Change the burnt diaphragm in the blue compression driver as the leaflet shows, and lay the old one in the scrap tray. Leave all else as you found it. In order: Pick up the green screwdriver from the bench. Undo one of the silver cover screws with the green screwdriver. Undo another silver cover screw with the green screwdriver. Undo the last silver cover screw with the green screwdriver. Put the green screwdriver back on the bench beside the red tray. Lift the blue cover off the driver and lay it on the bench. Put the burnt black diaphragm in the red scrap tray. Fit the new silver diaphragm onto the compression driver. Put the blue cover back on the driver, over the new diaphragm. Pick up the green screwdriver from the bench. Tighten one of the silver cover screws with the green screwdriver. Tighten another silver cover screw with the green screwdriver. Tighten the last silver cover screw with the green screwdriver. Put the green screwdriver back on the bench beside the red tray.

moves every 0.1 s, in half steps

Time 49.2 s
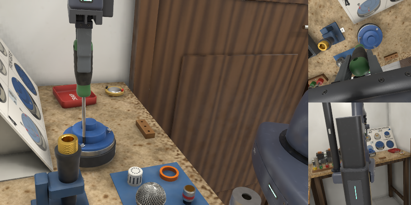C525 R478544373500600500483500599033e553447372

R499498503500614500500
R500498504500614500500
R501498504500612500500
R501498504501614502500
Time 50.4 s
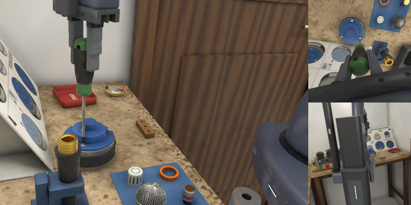C525 R478544374500600500572500431033e553447372

R502512499500522500500
R502510499
R503502501
hold
hold
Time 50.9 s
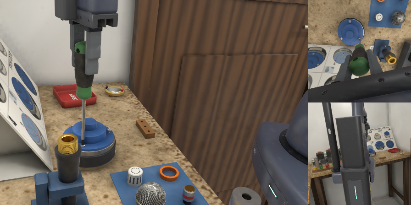C525 R478545374500600500569500428033e553447372

R500502500500452500500
R498502501500404500500
R498504501500388500500
R499504498500384500500
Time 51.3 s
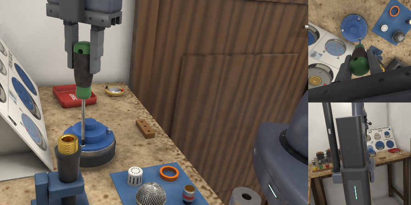C525 R478545374500600500597500476033e552447372

R499504498500386500500
R499504498499386498500
R499504498499388498500
R502504499499384498500
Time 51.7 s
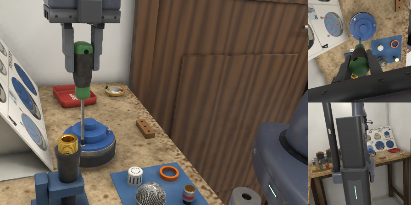C525 R477545374500600501582500557033e552447372

R504504499499384498500
R504504499499386498500
R504504499499386498500
R504504499499386498500
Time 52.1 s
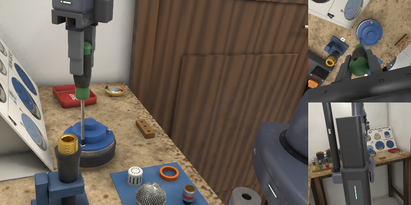C525 R477545373499600500510500599033e552447372

R504504499499386498500
R504504500499386498500
R506504500499388498500
R506504500501384497500
